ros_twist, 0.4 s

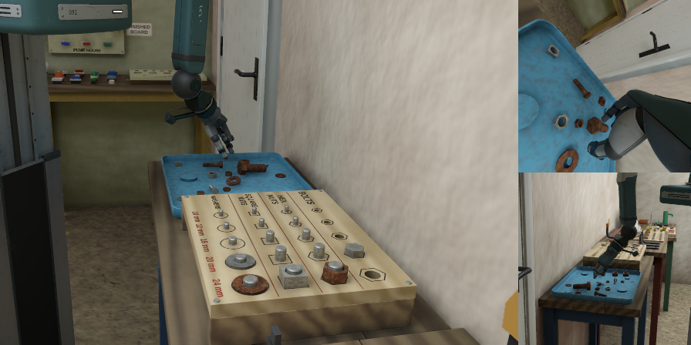R 264 431 77, 46 3 -89, -15 99 -4, 27, tips 15 17 124, 15 77 126, 6 43 74. Base. Camera 817 -826 486, -32 89 -32, 93 36 5

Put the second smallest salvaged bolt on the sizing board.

twist: {linear: {x: -0.108, y: 0.134, z: -0.044}, angular: {x: -0.01, y: -0.07, z: 0.38}}
gripper: {position: 0.028}
thumb: {thumb_x: 0.000, thumb_y: 0.000, thumb_z: 0.000}
index: {index_x: 0.000, index_y: 0.000, index_z: 0.000}
middle: {middle_x: 0.000, middle_y: 0.000, middle_z: 0.000}
cmd_vel: {linear: {x: 0.000, y: 0.000}, angular: {z: 0.000}}
